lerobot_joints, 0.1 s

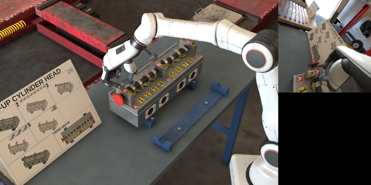R joints 36 18 89 18 60 -80, 633 -278 186, 0 0 -100, 98 20 0, 0, tips 24 49 154, 26 78 157, 9 63 99, -14 59 88, -31 58 79. Torso joints 416. Base. Camera 478 805 1178, 5 -73 -68, -100 -7 0
{"j1.pos": 36.1, "j2.pos": 18.1, "j3.pos": 88.9, "j4.pos": 18.3, "j5.pos": 60.3, "j6.pos": -80.4, "grip.pos": 0, "thumb_x.pos": 24.1, "thumb_y.pos": 49.0, "thumb_z.pos": 154.1, "index_x.pos": 26.1, "index_y.pos": 77.6, "index_z.pos": 157.1, "middle_x.pos": 9.5, "middle_y.pos": 63.1, "middle_z.pos": 98.6, "ring_x.pos": -13.8, "ring_y.pos": 59.4, "ring_z.pos": 88.3, "little_x.pos": -30.8, "little_y.pos": 58.0, "little_z.pos": 79.3, "t1.pos": 415.9, "forward.pos": 0.0, "left.pos": 0.0, "turn_left.pos": 0.0}

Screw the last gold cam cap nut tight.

{"j1.pos": 36.1, "j2.pos": 18.1, "j3.pos": 89.0, "j4.pos": 18.4, "j5.pos": 60.1, "j6.pos": -80.4, "grip.pos": 4, "thumb_x.pos": 26.1, "thumb_y.pos": 45.0, "thumb_z.pos": 154.1, "index_x.pos": 25.1, "index_y.pos": 82.6, "index_z.pos": 157.1, "middle_x.pos": 9.4, "middle_y.pos": 63.1, "middle_z.pos": 98.6, "ring_x.pos": -13.8, "ring_y.pos": 59.4, "ring_z.pos": 88.5, "little_x.pos": -30.5, "little_y.pos": 58.0, "little_z.pos": 79.3, "t1.pos": 415.8, "forward.pos": 0.1, "left.pos": -0.1, "turn_left.pos": 0.0}
